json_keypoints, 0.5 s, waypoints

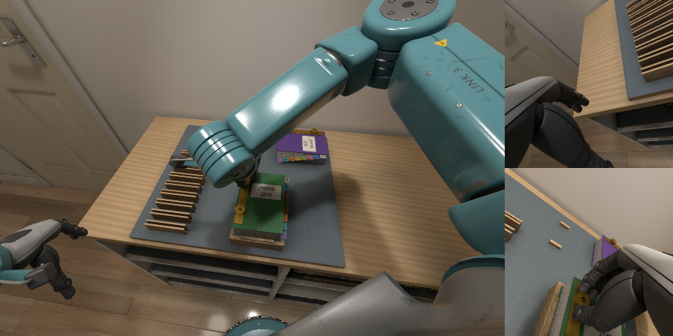R 446 -130 118, 1 0 -100, 69 -72 1, 13, tips 14 32 124, 23 62 125, 6 60 125. L 411 237 102, -8 0 -100, -100 0 8, 96, tips 15 12 123, 21 -106 124, 4 -106 125. Base. Head -23 50. Camera 176 -30 507, 59 -25 -77, -39 -92 0
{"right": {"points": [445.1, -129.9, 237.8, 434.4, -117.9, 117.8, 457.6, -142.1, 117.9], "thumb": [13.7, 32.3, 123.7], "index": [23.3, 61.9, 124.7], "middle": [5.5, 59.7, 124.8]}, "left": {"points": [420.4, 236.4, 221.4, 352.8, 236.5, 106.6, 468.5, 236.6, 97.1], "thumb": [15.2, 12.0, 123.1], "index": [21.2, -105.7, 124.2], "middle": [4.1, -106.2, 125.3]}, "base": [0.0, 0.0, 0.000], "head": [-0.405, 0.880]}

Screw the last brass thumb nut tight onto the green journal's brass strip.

{"right": {"points": [458.8, -132.0, 244.8, 429.3, -124.1, 127.1, 466.7, -135.7, 123.5], "thumb": [14.2, 29.5, 123.4], "index": [23.5, 64.9, 124.8], "middle": [5.5, 62.7, 124.4]}, "left": {"points": [419.6, 237.0, 221.3, 353.0, 236.8, 105.9, 468.7, 236.7, 97.4]}, "base": [0.0, -0.2, 0.000], "head": [-0.403, 0.880]}
